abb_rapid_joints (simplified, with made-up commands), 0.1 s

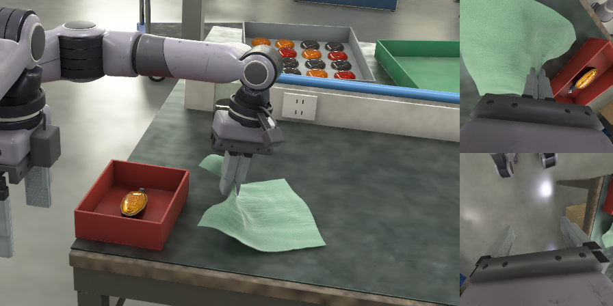R joints 111 3 -81 91 -69 99 -89, 339 37 978, 0 0 -100, 0 100 0, 94. L joints 88 50 -86 55 92 -101 118, 510 449 821, -16 -7 -98, -91 -38 18, 5. Torso joints 242. Camera 668 -635 1441, -13 88 -45, 98 18 6
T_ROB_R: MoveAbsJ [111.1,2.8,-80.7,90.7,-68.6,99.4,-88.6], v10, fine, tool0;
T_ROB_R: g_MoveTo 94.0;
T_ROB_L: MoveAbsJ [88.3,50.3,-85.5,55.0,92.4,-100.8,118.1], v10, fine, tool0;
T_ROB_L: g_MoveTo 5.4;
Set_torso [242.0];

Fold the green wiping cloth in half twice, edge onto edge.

T_ROB_L: MoveAbsJ [89.2,42.8,-85.7,39.8,90.0,-100.3,110.2], v800, fine, tool0;
T_ROB_L: g_MoveTo 0.0;
